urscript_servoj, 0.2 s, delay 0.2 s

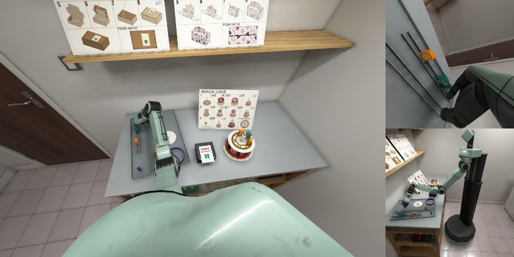R joints 25 35 75 31 -78 -95, 767 -217 907, 43 -34 -84, 50 86 -9, 11, tips 19 34 148, 21 77 150, 8 52 89, -13 48 80. Torso joints 638. Base. Head -43 52. Camera 85 -51 1611, 45 -42 -79, -68 -73 0
servoj([0.4369, 0.6087, 1.3060, 0.5343, -1.3608, -1.6598])
rq_move(230)
set_thumb([0.019, 0.034, 0.148])
set_index([0.021, 0.077, 0.150])
set_middle([0.008, 0.052, 0.089])
set_ring([-0.013, 0.048, 0.080])
set_torso([0.638])
set_base([0.000, 0.000, 0.0000])
set_head([-0.7488, 0.9064])

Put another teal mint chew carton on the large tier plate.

servoj([0.3296, 0.7635, 0.9773, 0.5263, -1.1690, -1.6863])
set_index([0.021, 0.078, 0.150])
set_ring([-0.013, 0.049, 0.079])
set_base([0.000, 0.000, -0.0004])
